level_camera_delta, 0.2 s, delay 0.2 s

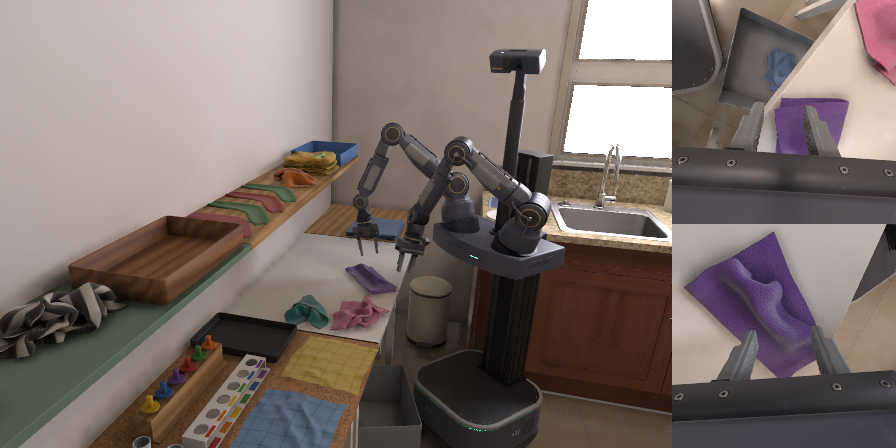R 158 821 1990, 18 96 -22, 98 -19 -2, 55. L 289 828 1823, -21 96 -17, -91 -26 -32, 40. Base. Camera 1670, 0 33 94, 100 -1 0

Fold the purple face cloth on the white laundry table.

R524479518498528521500 L500500500500500500500 B500500500
